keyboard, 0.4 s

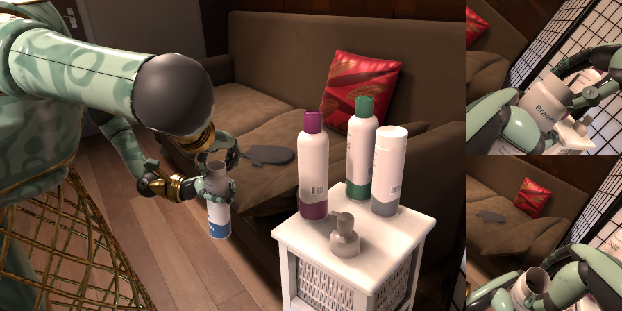R -70 332 600, -18 94 29, 85 0 53, 38, tips 12 13 104, 18 65 105, 3 62 105. L -53 389 576, 59 3 -81, -81 -1 -59, 4, tips 14 -26 101, 17 -47 102, 4 -38 102. Camera 1162, -5 46 89, 99 11 0

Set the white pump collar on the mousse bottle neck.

R> d14 r27 s34 k2 q2 l1 z28 thumb 0 -13 0 index 0 12 0 middle 0 14 0 L> x4
